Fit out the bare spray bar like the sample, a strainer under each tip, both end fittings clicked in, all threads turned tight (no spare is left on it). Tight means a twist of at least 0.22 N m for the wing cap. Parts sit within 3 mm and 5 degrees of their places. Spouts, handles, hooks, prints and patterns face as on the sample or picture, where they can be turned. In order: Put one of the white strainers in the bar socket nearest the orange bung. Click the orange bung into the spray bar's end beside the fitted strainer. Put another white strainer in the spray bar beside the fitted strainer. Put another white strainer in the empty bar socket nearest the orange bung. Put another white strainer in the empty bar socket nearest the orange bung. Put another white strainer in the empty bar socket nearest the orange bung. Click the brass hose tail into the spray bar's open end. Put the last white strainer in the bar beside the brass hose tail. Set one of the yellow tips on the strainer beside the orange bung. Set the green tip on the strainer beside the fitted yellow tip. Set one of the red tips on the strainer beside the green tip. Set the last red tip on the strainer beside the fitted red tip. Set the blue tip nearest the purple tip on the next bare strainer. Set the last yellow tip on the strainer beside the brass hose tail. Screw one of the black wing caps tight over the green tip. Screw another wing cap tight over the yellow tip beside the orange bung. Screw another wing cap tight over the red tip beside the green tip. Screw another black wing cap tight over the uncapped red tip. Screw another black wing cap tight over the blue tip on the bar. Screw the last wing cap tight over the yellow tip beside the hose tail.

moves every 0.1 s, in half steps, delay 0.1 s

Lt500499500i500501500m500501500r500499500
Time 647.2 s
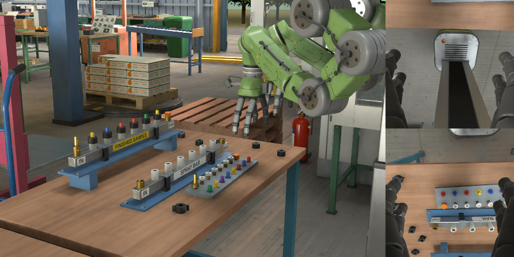C515 R576602693500600500450500413126t518426647i518574647m482574647r482426647e637566656 L546602631500600500550500587126t518574647i518426647m482426647r482574647e584567569

R494500506t500506500i500494500m500494500r500506500 L502504507500486500500t500494500i500506500m500506500r500494500
R482502519t500512500i500489500m500489500r500511500 L503508520500464500500t500488500i500512500m500512500r500488500
R463504542t500511500i500489500m500489500r500511500 L506514534500440500500t500489500i500512500m500512500r500488500
R439508567t500509499i500490499m500490499r500510499 L508520544500424500500t500491500i500511500m500511500r500489500
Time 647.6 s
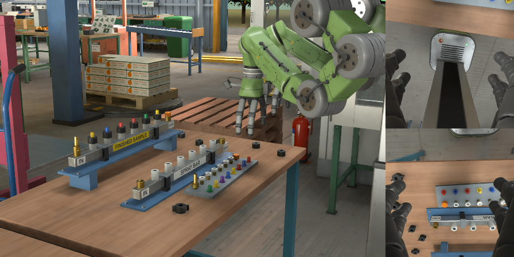C515 R574602696500600500450500413114t518435647i518565647m482565647r482435647e635567657 L547603633500600500534500594113t518565647i518435647m482435647r482565647e583568571

R422510588t500506500i500489500m500489500r500511500 L508524549500414500500t500494500i500511500m500511500r500489500
R412510598t500505500i500489500m500489500r500511500 L508524552500412500500t500495500i500511500m500511500r500489500
R413510603t500505500i500488500m500488500r500512500 L510522551500412500500t500495500i500511500m500511500r500489500
R419508605t500507500i500489500m500489500r500511500e413490577 L511522549501410499500t500493500i500511500m500511500r500489500
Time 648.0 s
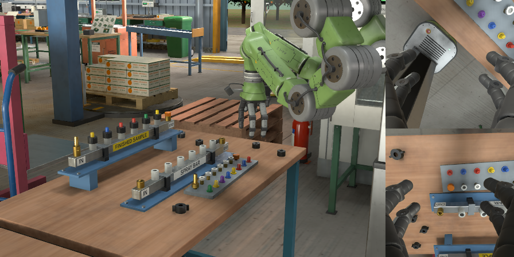C515 R557604714501600499450499413093t518444647i518552647m482552647r482448647e617567669 L548608644500600499473501596092t518556647i518449647m482449647r482551647e579572578

R464508607t500508500i500489500m500489500r500511500e448484564 L511522549503410500500t500492500i500511500m500511500r500489500e491514521
R531508604t500508500i500488500m500488500r500512500 L512520548501410501500t500491500i500512500m500512500r500488500
R582508600t500508500i500488500m500488500r500512500 L512518548501410501500t500491500i500512500m500512500r500488500
R603510595t500509500i500488500m500488500r500512500 L512520548501410501500t500491500i500512500m500512500r500488500e490520543
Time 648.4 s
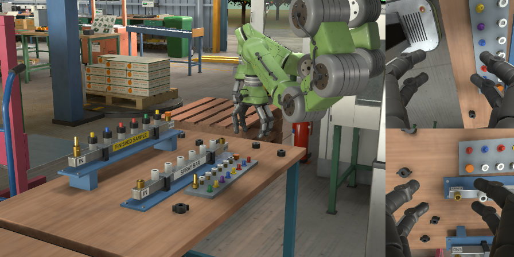C515 R555607737501600499450499413069t518453647i518538647m482538647r482462647e606565683 L550613655500600499420500560068t518546647i518462647m482462647r482538647e576575585

R603508592t500509500i500488500m500488500r500512500 L511522549501410501500t500492500i500505500m500505500r500495500e492506537
R600510590503500500500t500511500i500489500m500489500r500511500 L510522548501410499500t500489500i500506500m500506500r500494500e494500536
R597510587t500512500i500494500m500494500r500506500 L507522548501410499500t500488500e492504537
R591510581t500512500i500496500m500496500r500504500 L507522548503412500500t500495499i500510498m500510498r500490498
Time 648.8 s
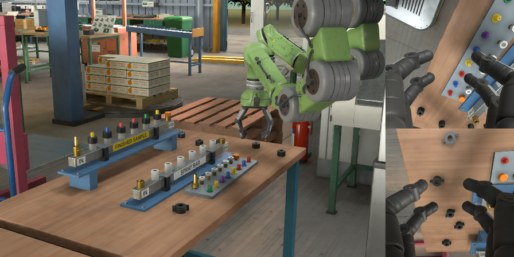C515 R576609756500600499450499413043t518465647i518525647m482525647r482475647e612565690 L552618665500600499400500499047t518534647i518471647m482471647r482529647e574577594

R574506565t500502499i500497499m500497499r500503499 L510522548501410501500t500482495i500528490m500528490r500472490
R551502543t500511497i500482494m500482494r500518494 L511520546501410501500t500496499i500503499m500503499r500497499
R527500521t500503500i500499500m500499500r500501500 L511518541503418500500t500500501i500491502m500491502r500509502
Rt500503501 L508516532503432500500
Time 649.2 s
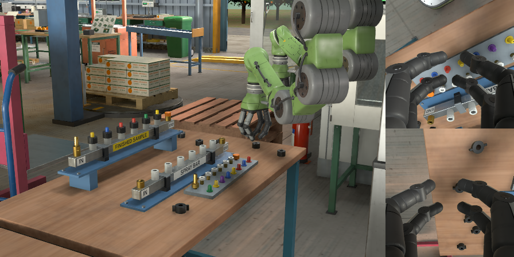C515 R589611769500600499450499413022t518477645i518514644m482514644r482486644e615564698 L554623676500600499420499439020t518522645i518486643m482486643r482514643e573581603

R501498496t500500502 L503508520503456500500t500503501
Ri500504501m500504501r500496501 L502502507500480500500
Rt500501500
hold
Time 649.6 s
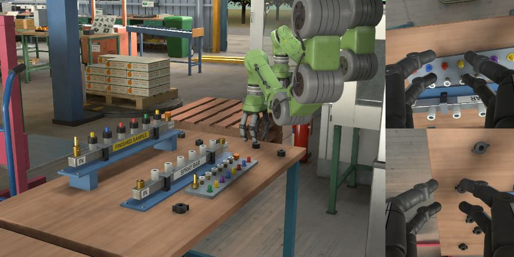C515 R590611769500600500450500413027t518478647i518521647m482521647r482479647e616564698 L555624680500600499439499420037t518527647i518473646m482473646r482527646e572583608

hold
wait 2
R501496496 L500498494
hold
hold
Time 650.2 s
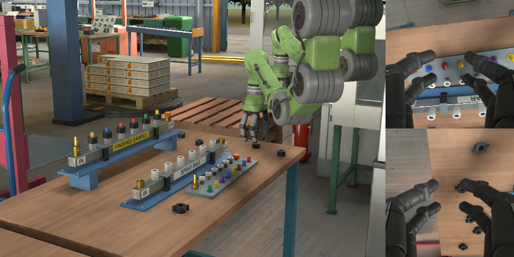C515 R590611769500600500450500413028t518478647i518521647m482521647r482479647e616564698 L555624680500600499439499421037t518527647i518473646m482473646r482527646e572583608

R501498496
hold
B501499501
B506493505
B514482512
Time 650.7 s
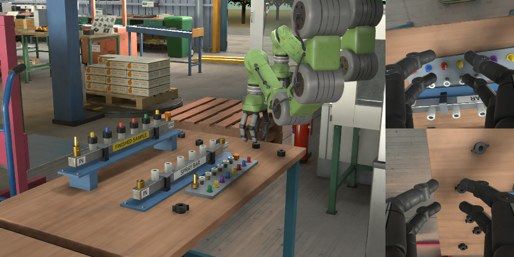C515 R590610769500600500450500413028t518478647i518521647m482521647r482479647e616564698 L555624680500600499439500420037t518527647i518473646m482473646r482527646e572583608

B523470520
B531461526
B537455530
B539452531
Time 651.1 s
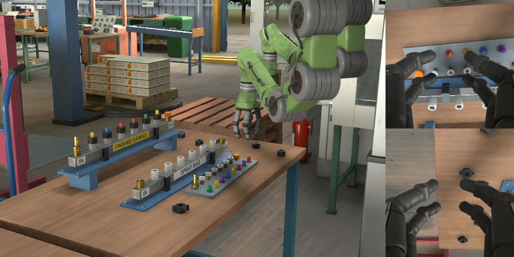C515 R577610782500600500456500410028t518478647i518521647m482521647r482479647e609565711 L548624691500600500444500417037t518527647i518473646m482473646r482527646e570583619

B537454530
B533459527
B526468522
B517479515
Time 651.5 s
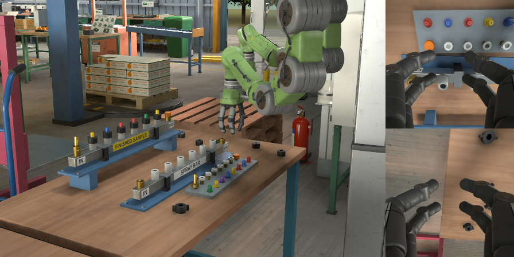C515 R556611805500600499464499407028t518478647i518521647m482521647r482479647e593564737 L535625712500600499452499412037t518527647i518473646m482473646r482527646e564583642

B507490507
hold
hold
hold
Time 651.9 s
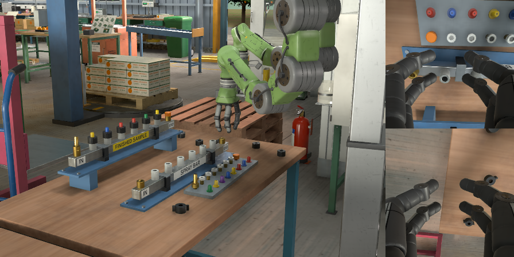C515 R554610806500600500465500406028t518478647i518521647m482521647r482479647e591564740 L534624712500600499453500412037t518527647i518473646m482473646r482527646e563583644

hold
hold
hold
hold
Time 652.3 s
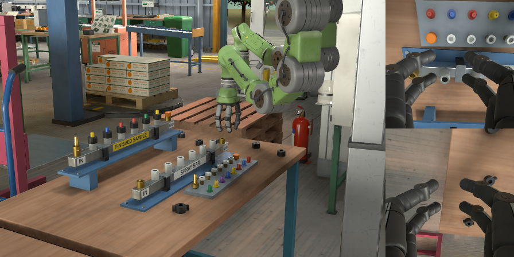C515 R554611806500600500465500406028t518478647i518521647m482521647r482479647e591564741 L534624713500600499453499412037t518527647i518473646m482473646r482527646e563583645

hold
hold
hold
L500518497
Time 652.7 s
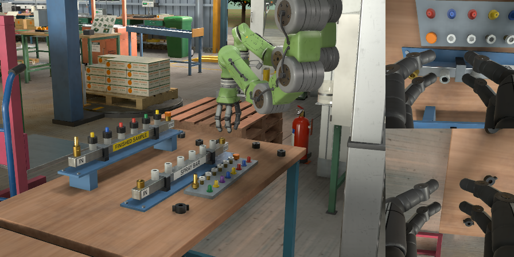C515 R554610806500600500465500406028t518478647i518521647m482521647r482479647e591564740 L534624712500600499453500412037t518527647i518473646m482473646r482527646e563583644

L499542498
L499574496503500500500
L500592493
L500582493
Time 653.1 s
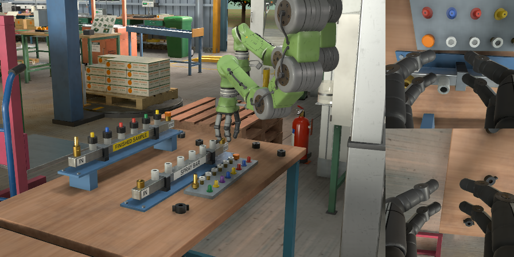C515 R554611807500600500465500406028t518478647i518521647m482521647r482479647e591564740 L534636712500600500453500412038t518527647i518473646m482473646r482527646e564587643

L500554493
L501526494
L502508496500498500500
L502500499
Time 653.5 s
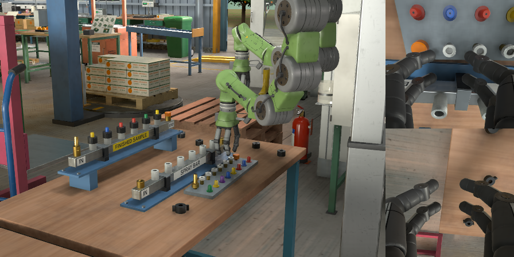C515 R554610806500600500465500406028t518478647i518521647m482521647r482479647e591564740 L534646711500600500454500411038t518527647i518473646m482473646r482527646e564591641

hold
L500502497t500497500i500502500m500502500r500498500
L500516497t500495500i500504500m500504500r500496500
L502530499i500504500m500504500r500496500
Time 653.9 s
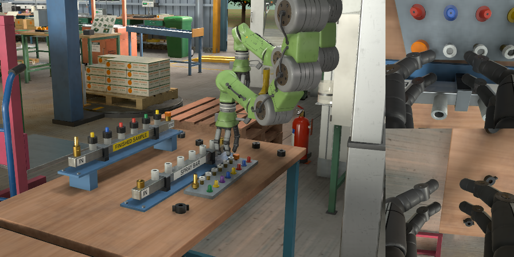C515 R554611806500600500465500406028t518478647i518521647m482521647r482479647e591564740 L533647712500600500454500411033t518524646i518475646m482475646r482525646e564592641

L500530500t500495500i500504500m500504500r500496500
L500522500t500495500i500504500m500504500r500496500
L500512497t500495500i500504500m500504500r500496500
L502504496t500495500i500504500m500504500r500496500
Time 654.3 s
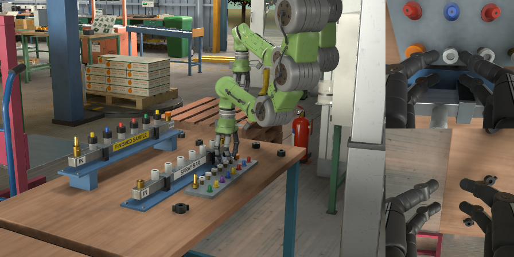C515 R554611806500600500465500406028t518478647i518521647m482521647r482479647e591564740 L533652712500600500454500411022t518518646i518479646m482479646r482521646e564593641

Lt500495500i500504500m500504500r500496500
Lt500495500i500504500m500504500r500496500
Lt500501500i500499500m500504500r500496500
Lm500504500r500496500
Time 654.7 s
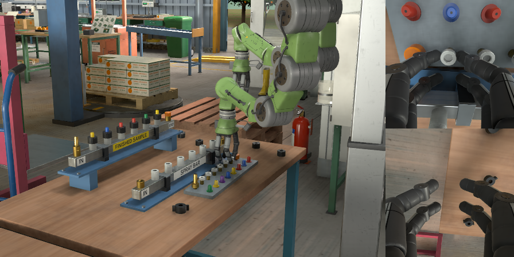C515 R554611806500600500465500406028t518478647i518521647m482521647r482479647e591564740 L533652712500600500454500411018t518515647i518481647m482483646r482517646e564593641

Lm500504500r500496500
Lm500504500r500496500
Lt500497499i500504499m500502499r500498499
Lt500492498i500510497m500507497r500493497
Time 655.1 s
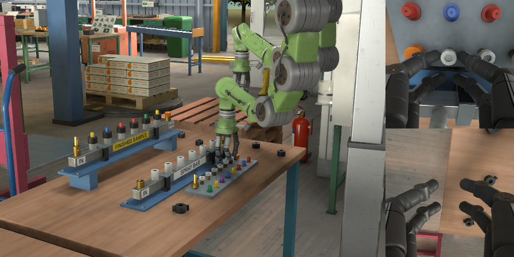C515 R554611806500600500465500406028t518478647i518521647m482521647r482479647e591564740 L533652712500600500454500411020t518516647i518480647m482488646r482512646e564593641

Lt500495500i500505500m500502500r500498500
Lt500497499i500505499m500503500r500497500
Lt500493496i500511496m500507497r500493497
Lt500489495i500517493m500513494r500487494
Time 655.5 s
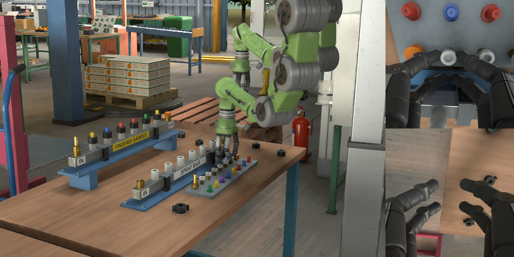C515 R554611806500600500465500406028t518478647i518521647m482521647r482479647e591564740 L533652712500600500454500411017t518515647i518481647m482492645r482508645e564593641

hold
Lt500489496m500511495r500489495
hold
hold
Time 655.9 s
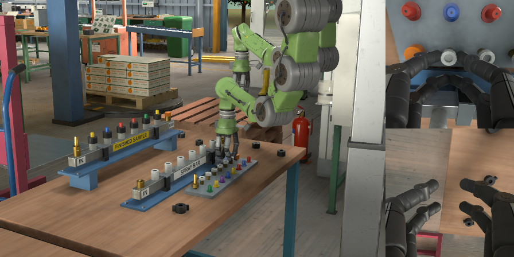C515 R554611806500600500465500406028t518478647i518521647m482521647r482479647e591564740 L533652712500600500454500411015t518514646i518483646m482494644r482506644e564593641

L502492499
L502486499
L499474498
L497458500
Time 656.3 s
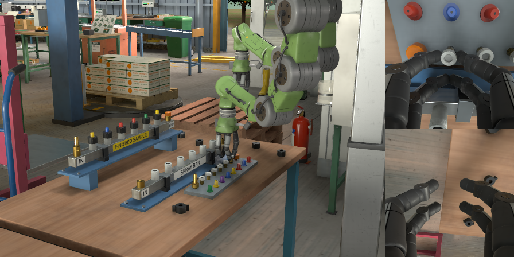C515 R554611806500600500465500406028t518478647i518521647m482521647r482479647e591564740 L533651712500600500454500411015t518514646i518483646m482494644r482506644e564592641

L484430512501502502500
L468408524500504500500
L444414542500504500500
L431436552500504500500
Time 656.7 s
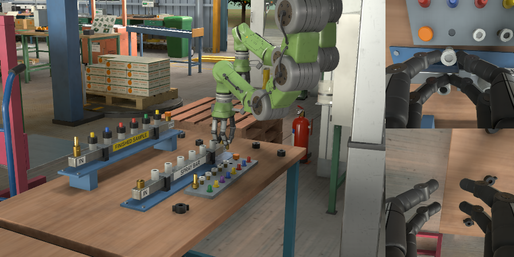C515 R554610806500600500465500406028t518478647i518521647m482521647r482479647e591564740 L529635716500600501452501412015t518514646i518482646m482494644r482506644e562588645

L439466546500504500500
L460488530500504500500
L481500512
L496498501
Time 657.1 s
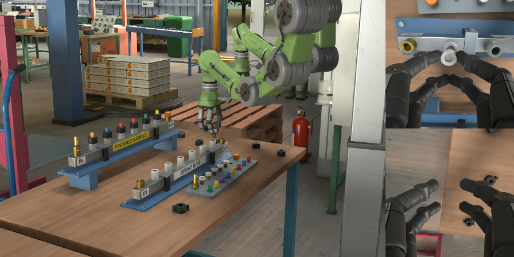C515 R554611807500600500465500406028t518478647i518521647m482521647r482479647e591565740 L517630725500600500450500414015t518514646i518482646m482494644r482506644e553580657

hold
hold
L499510496
L498520497
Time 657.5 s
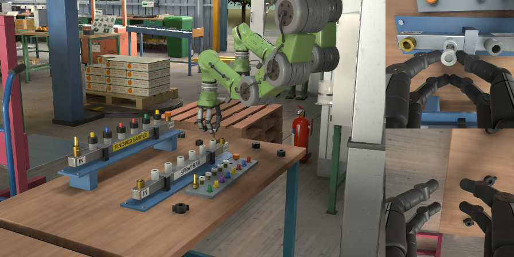C515 R554610806500600500465500406028t518478647i518521647m482521647r482479647e591564740 L517630725500600501450500414015t518514646i518482646m482494644r482506644e553580657

L499528496
L502528496
L504528495
L502522496
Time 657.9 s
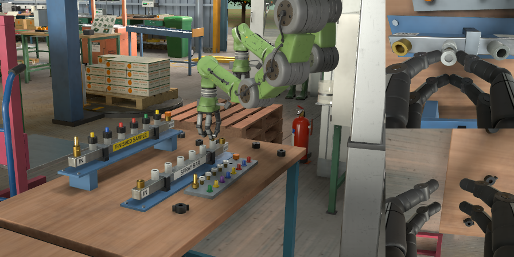C515 R554611806500600500465500406028t518478647i518521647m482521647r482479647e591564740 L517636724500600500450500413015t518514646i518482646m482494644r482506644e553581656

L502514496
hold
hold
hold
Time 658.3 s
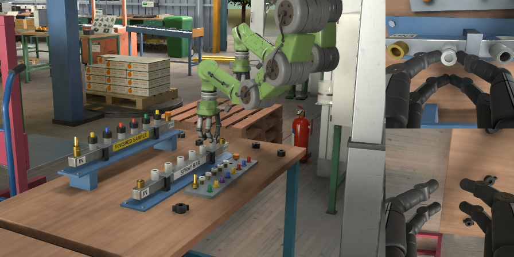C515 R554610806500600500465500406028t518478647i518521647m482521647r482479647e591564740 L517638724500600501450500414015t518514646i518483646m482494644r482506644e553582656

Lt500494498i500508498m500505498r500495498
L502500496t500499500i500500501m500501500r500499500
Lt500501500i500499500m500499500r500501500
L500500497t500502500i500499500m500498500r500502500
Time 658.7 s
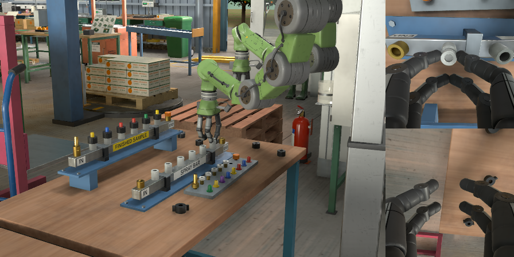C515 R554611806500600500465500406028t518478647i518521647m482521647r482479647e591564740 L517638724500600501450500414017t518515647i518481647m482493645r482507645e553582656

Lt500502499i500499499
Lt500503500i500498500m500497500r500503500
Lt500509500i500491500m500487501r500513501
Lt500510501i500486500m500483502r500517502
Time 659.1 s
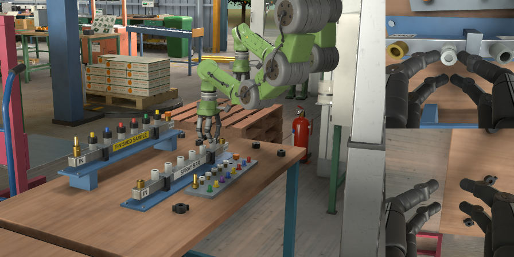C515 R554611806500600500465500406028t518478647i518521647m482521647r482479647e591564740 L517638724500600500450500414023t518518646i518479646m482491644r482509644e553582656

Lt500507500i500491500
Li500498500m500491501r500509501
L503496498t500502500m500495500r500505500
L503486498t500503500i500501500m500495500r500505500
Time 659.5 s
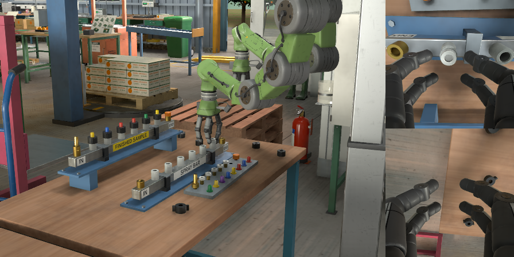C515 R554611806500600500465500406028t518478647i518521647m482521647r482479647e591564740 L517638724500600500450500414041t518527647i518470646m482475646r482525646e553582656

L503476498i500501500
L508470497
L521472494500498500500
L557486492500496500500
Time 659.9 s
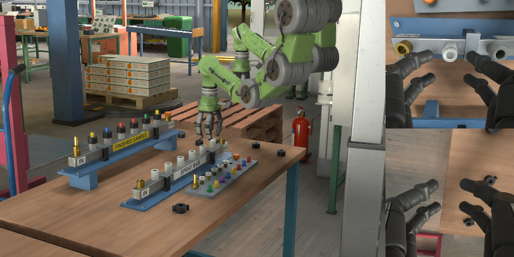C515 R554611806500600500465500406028t518478647i518521647m482521647r482479647e591564740 L518633724500600501450501413043t518529647i518471646m482471646r482529646e554582656

L588508491500494500500
L593544490
L574568492500496500500
L548566494
